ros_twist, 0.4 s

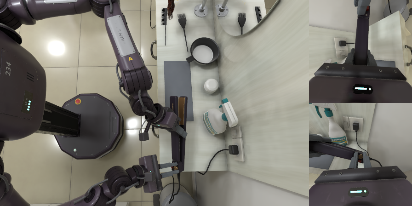R 582 -248 188, 86 10 -49, 17 -98 11, 14. L 607 -126 185, 64 -43 -64, -62 20 -75, 34. Camera 511 -171 925, 1 21 -98, 100 -2 0

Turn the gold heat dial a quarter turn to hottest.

right_twist: {linear: {x: 0.001, y: -0.002, z: 0.001}, angular: {x: 0.57, y: 0.05, z: -0.46}}
right_gripper: {position: 0.012}
left_twist: {linear: {x: 0.000, y: 0.000, z: 0.000}, angular: {x: 0.00, y: 0.00, z: 0.00}}
left_gripper: {position: 0.000}
